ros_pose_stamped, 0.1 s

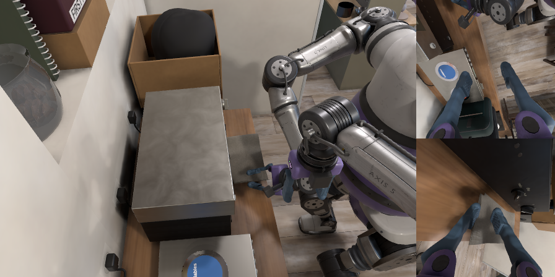R 452 29 47, 69 -47 -55, 1 -75 66, 22. L 389 238 296, 0 0 -100, -100 0 0, 56. Camera 577 559 850, 1 -67 -75, -100 6 -6
right_pose: {position: {x: 0.4523, y: 0.0292, z: 0.0469}, orientation: {x: 0.869, y: 0.134, z: 0.348, w: 0.325}}
right_gripper: {position: 0.0216}
left_pose: {position: {x: 0.3888, y: 0.2380, z: 0.2957}, orientation: {x: 0.707, y: -0.707, z: 0.001, w: 0.002}}
left_gripper: {position: 0.0561}

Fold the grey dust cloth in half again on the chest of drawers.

right_pose: {position: {x: 0.4439, y: 0.0242, z: 0.0741}, orientation: {x: 0.900, y: 0.110, z: 0.319, w: 0.277}}
right_gripper: {position: 0.0296}
left_pose: {position: {x: 0.3890, y: 0.2378, z: 0.2955}, orientation: {x: 0.707, y: -0.707, z: 0.000, w: 0.002}}
